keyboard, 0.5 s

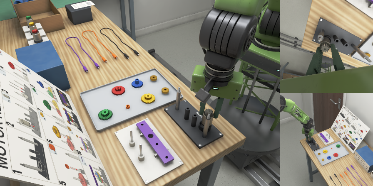R 169 461 431, 0 100 0, -93 0 37, 26. Camera 514, -3 66 75, 100 4 0

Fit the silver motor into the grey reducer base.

> d3 f5 w4 e18 x26
